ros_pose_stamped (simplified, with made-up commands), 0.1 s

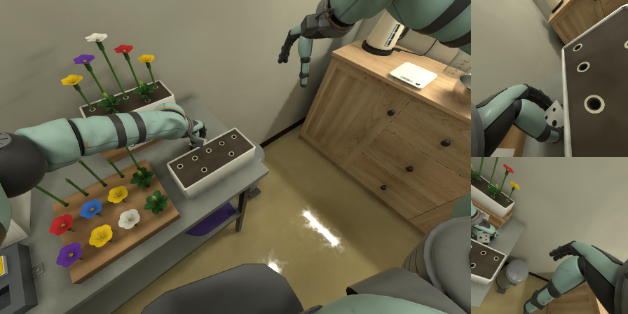R 487 -278 326, 0 0 -100, 100 0 0, 81, tips 13 -10 103, 18 89 104, 3 90 105. L 596 -60 31, 0 0 -100, -81 59 0, 43, tips 13 -10 105, 18 -66 105, 4 -65 106. Base. Camera 138 -26 552, 56 -21 -80, -30 -95 4
right_pose: {position: {x: 0.4868, y: -0.2783, z: 0.3258}, orientation: {x: -0.707, y: -0.707, z: 0.000, w: 0.002}}
right_gripper: {position: 0.0806}
right_thumb: {thumb_x: 0.0126, thumb_y: -0.0104, thumb_z: 0.1033}
right_index: {index_x: 0.0178, index_y: 0.0890, index_z: 0.1043}
right_middle: {middle_x: 0.0034, middle_y: 0.0896, middle_z: 0.1053}
left_pose: {position: {x: 0.5960, y: -0.0600, z: 0.0312}, orientation: {x: 0.453, y: -0.892, z: 0.000, w: 0.000}}
left_gripper: {position: 0.0434}
left_thumb: {thumb_x: 0.0129, thumb_y: -0.0096, thumb_z: 0.1049}
left_index: {index_x: 0.0179, index_y: -0.0661, index_z: 0.1055}
left_middle: {middle_x: 0.0038, middle_y: -0.0651, middle_z: 0.1055}
base: {forward: 0.0000, left: 0.0000, turn_left: 0.000}

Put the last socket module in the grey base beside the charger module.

right_pose: {position: {x: 0.4867, y: -0.2785, z: 0.3258}, orientation: {x: -0.707, y: -0.707, z: 0.001, w: 0.001}}
left_gripper: {position: 0.0257}
left_thumb: {thumb_x: 0.0134, thumb_y: -0.0284, thumb_z: 0.1019}
left_index: {index_x: 0.0174, index_y: -0.0549, index_z: 0.1039}
left_middle: {middle_x: 0.0038, middle_y: -0.0618, middle_z: 0.1044}
base: {forward: 0.0001, left: -0.0002, turn_left: 0.000}
